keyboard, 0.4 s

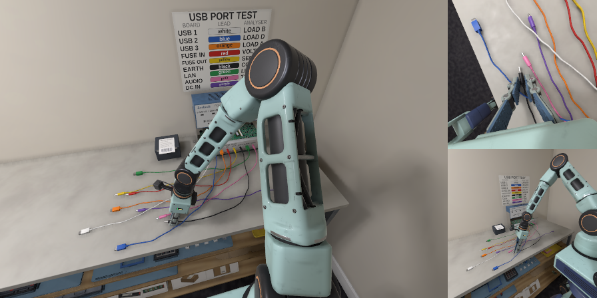R -189 679 361, -32 95 -2, -7 0 100, 15. Base. Camera 1555, 0 67 74, 100 0 0

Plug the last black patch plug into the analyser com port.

> d1 x15
